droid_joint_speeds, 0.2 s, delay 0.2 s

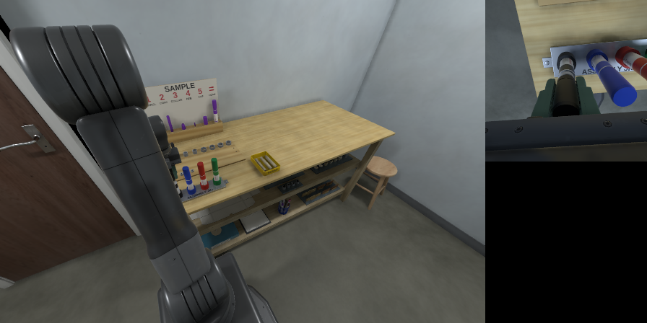R joints -7 26 95 0 59 8, 490 -10 956, 0 0 -100, -2 -100 0, 26. Torso joints 421. Base. Camera -93 -39 1471, 68 -35 -65, -46 -89 0

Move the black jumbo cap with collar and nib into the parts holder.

[0.01, 0.10, 0.08, 0.00, -0.18, -0.01, 0.99, 0.000, 0.000, 0.000, 0.00]
